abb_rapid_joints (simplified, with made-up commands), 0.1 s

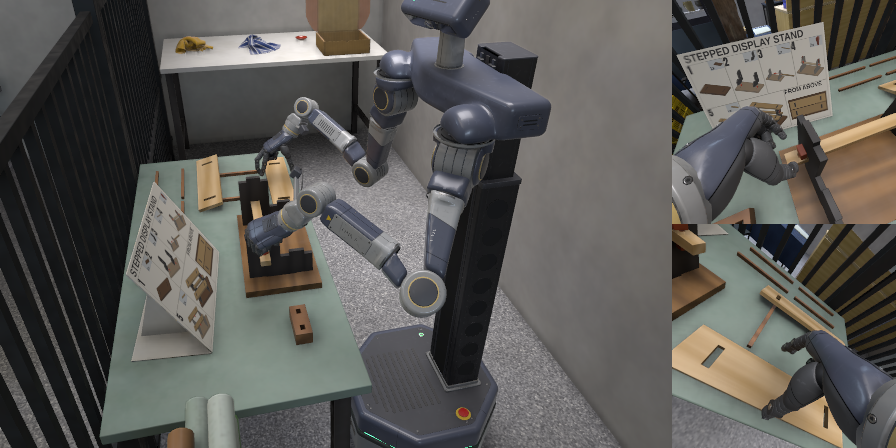R joints 70 24 -16 91 38 -91 -43, 394 -495 64, 2 6 -100, 100 -2 1, 94, tips 15 -9 124, 23 97 127, 6 102 125, -10 40 66, -22 39 60. L joints 47 48 -75 108 41 -69 55, 501 60 154, -1 -47 -88, -100 3 0, 25, tips 15 -19 124, 15 -75 125, 7 -44 74, -10 -40 66, -21 -39 59. Torso joints 565. Base. Camera 592 1148 916, -20 -81 -55, -97 24 0
T_ROB_R: MoveAbsJ [70.1,24.5,-16.3,91.4,37.7,-90.5,-42.6], v10, fine, tool0;
T_ROB_R: g_MoveTo 93.6;
T_ROB_R: Set_thumb [15.0,-8.7,123.9];
T_ROB_R: Set_index [23.3,97.4,126.8];
T_ROB_R: Set_middle [6.1,102.4,125.5];
T_ROB_R: Set_ring [-9.7,40.3,66.0];
T_ROB_R: Set_little [-21.5,39.0,59.9];
T_ROB_L: MoveAbsJ [46.9,48.3,-75.1,108.1,41.1,-68.8,54.8], v10, fine, tool0;
T_ROB_L: g_MoveTo 25.2;
T_ROB_L: Set_thumb [14.9,-19.0,124.4];
T_ROB_L: Set_index [15.2,-74.6,125.3];
T_ROB_L: Set_middle [6.7,-43.8,74.4];
T_ROB_L: Set_ring [-9.7,-40.4,66.4];
T_ROB_L: Set_little [-21.0,-39.5,59.4];
Set_torso [565.3];
Set_base [0.0,0.0,0.0];

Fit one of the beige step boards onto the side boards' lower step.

T_ROB_R: MoveAbsJ [71.7,24.3,-15.8,89.8,36.9,-88.4,-47.1], v200, fine, tool0;
T_ROB_R: Set_thumb [15.2,-8.9,123.9];
T_ROB_R: Set_index [23.6,101.9,125.2];
T_ROB_R: Set_middle [6.1,102.5,124.8];
T_ROB_R: Set_ring [-9.7,39.9,66.5];
T_ROB_R: Set_little [-21.4,39.0,60.0];
T_ROB_L: g_MoveTo 25.1;
T_ROB_L: Set_thumb [15.1,-18.8,124.4];
T_ROB_L: Set_index [15.4,-74.5,125.4];
T_ROB_L: Set_middle [6.7,-43.8,74.6];
T_ROB_L: Set_little [-21.6,-39.4,59.0];
